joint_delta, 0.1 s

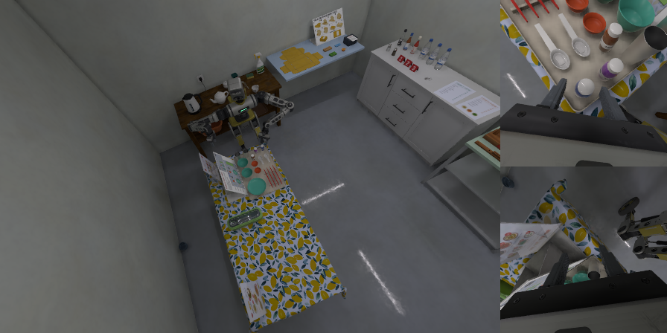R joints 120 99 -90 129 -79 113 -26, 270 -401 247, 8 -5 -100, -85 53 -9, 56. L joints 76 44 -96 126 -133 53 44, 403 34 77, 39 -47 -79, -77 -64 0, 62. Torso joints 333. Base. Camera 1618 -343 1770, -52 8 -85, 40 90 -16

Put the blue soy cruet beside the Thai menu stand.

R500501499500499499500500 L466481488477452490515500 B500500500
